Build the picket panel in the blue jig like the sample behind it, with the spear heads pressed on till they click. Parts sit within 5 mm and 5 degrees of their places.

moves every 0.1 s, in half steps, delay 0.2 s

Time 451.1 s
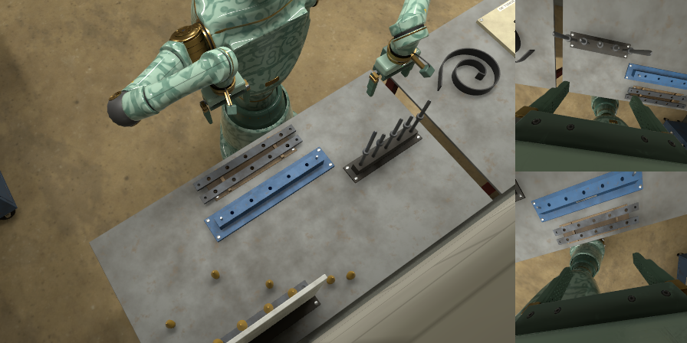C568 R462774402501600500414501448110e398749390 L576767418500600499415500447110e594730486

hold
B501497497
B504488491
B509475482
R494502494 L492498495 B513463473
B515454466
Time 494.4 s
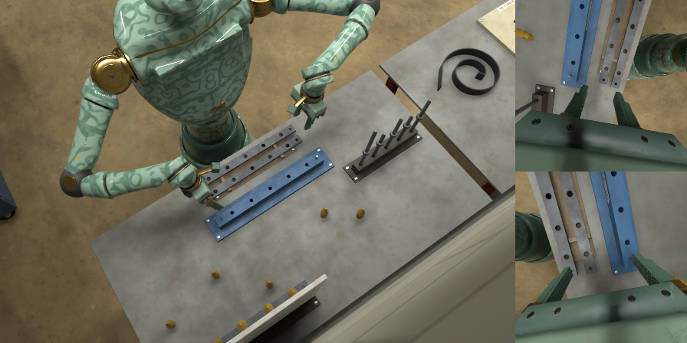C568 R442828359525597505554491416110e357783353 L518809412485598490444500583047e563756479

R477504514505496512500e500506502
R485502509503498508500e502504502
R490500507502500506500e502502500
hold
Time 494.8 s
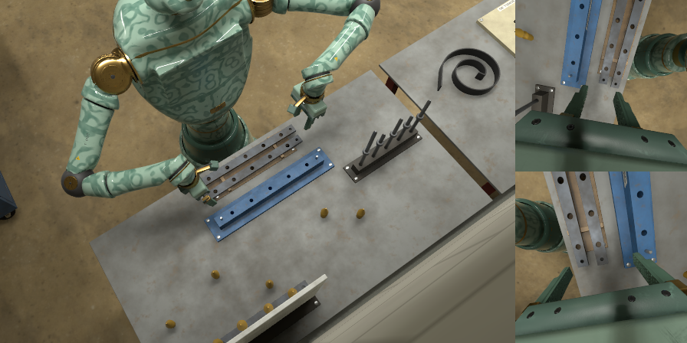C568 R437829362515598509556499417110e357784354 L518809412485598490444500583047e563756479

hold
L498504502
L496522506
L493546510
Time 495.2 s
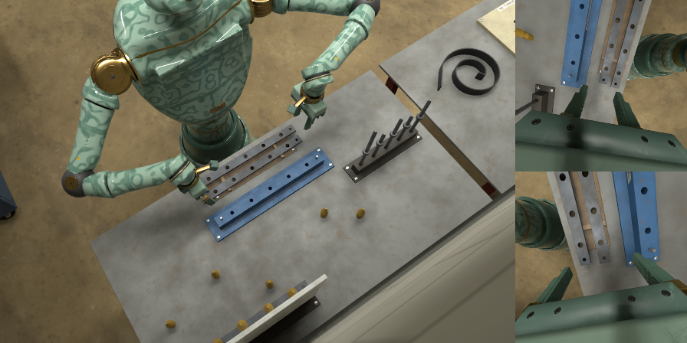C568 R436829363514598510556500417110e357784353 L518809412485598490444500583047e563757479

L489568517
L485578521
L487568521500498500500
L491546515
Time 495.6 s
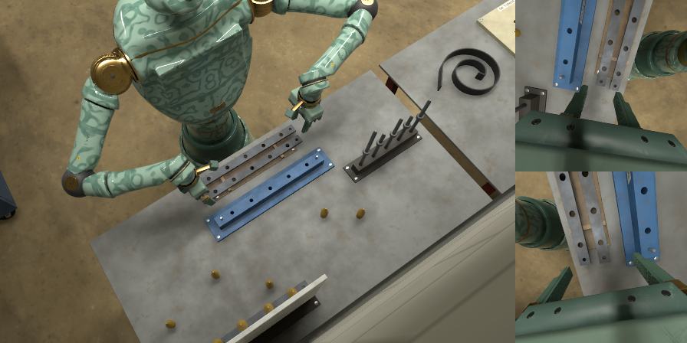C568 R436829362514598510556500417110e357784353 L515823415485598490444500583047e562764481

L496522506
L498506502
hold
hold
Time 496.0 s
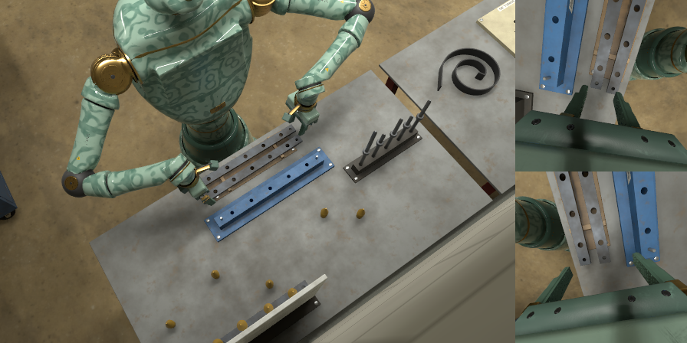C568 R436829362514598510556500417110e357784353 L514829417486598490443500582047e561767482

hold
R498516498500500500474 L502516498500500500497
R496534496498500500460 L506534496500502498492
R496542494498500500460 L506542496
R495542492498500502475 L506544494
